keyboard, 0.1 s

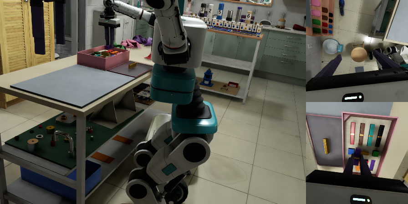R -235 376 1769, 6 99 8, -89 1 45, 21. L -269 184 790, 0 100 0, 8 0 100, 128. Base. Camera 508, 4 38 92, 99 -10 0

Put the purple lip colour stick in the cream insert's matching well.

R> a10 w20 q1 x4
